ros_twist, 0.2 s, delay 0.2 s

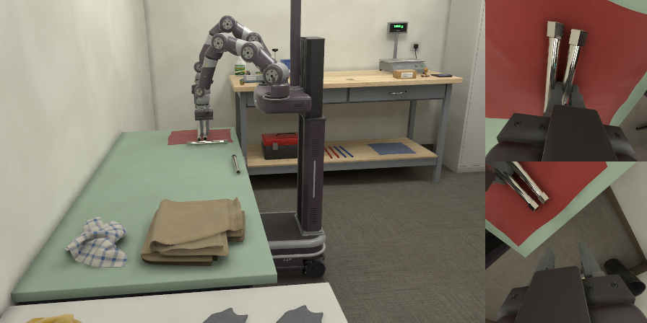R 442 -194 273, 1 0 -100, 89 -46 1, 49. L 421 3 171, 0 0 -100, -100 -4 0, 18. Base. Camera 301 2228 759, -3 -95 -32, -100 4 -2

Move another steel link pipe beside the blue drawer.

right_twist: {linear: {x: 0.000, y: 0.000, z: 0.000}, angular: {x: 0.00, y: 0.00, z: 0.00}}
right_gripper: {position: 0.049}
left_twist: {linear: {x: 0.000, y: 0.000, z: -0.003}, angular: {x: 0.00, y: 0.00, z: 0.00}}
left_gripper: {position: 0.033}
cmd_vel: {linear: {x: 0.000, y: 0.000}, angular: {z: 0.00}}
